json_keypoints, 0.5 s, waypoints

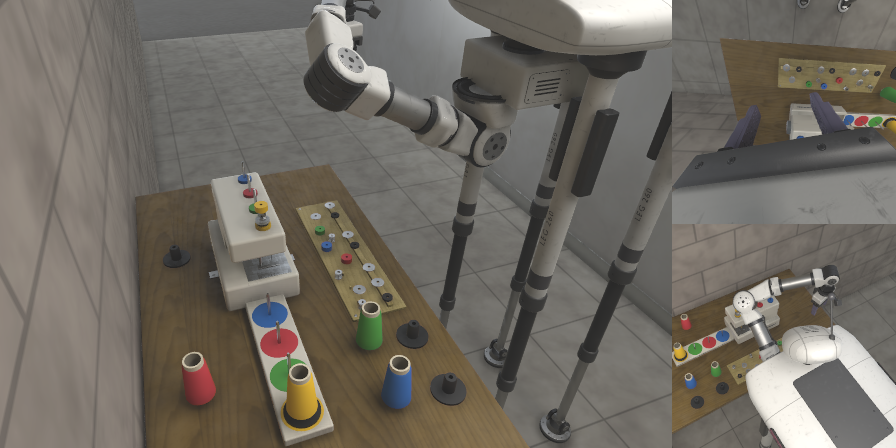R 441 -303 382, 3 1 -100, -28 96 0, 70. Base. Camera 846 795 775, -28 -76 -58, -94 34 0
{"arm": {"points": [437.5, -304.4, 502.5, 453.3, -346.6, 382.5, 428.0, -260.4, 382.5]}, "base": [0.0, 0.0, 0.000]}

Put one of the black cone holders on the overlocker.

{"arm": {"points": [617.0, -275.2, 438.1, 648.1, -290.1, 318.6, 600.9, -244.3, 318.6]}, "base": [-0.1, 0.0, 0.000]}
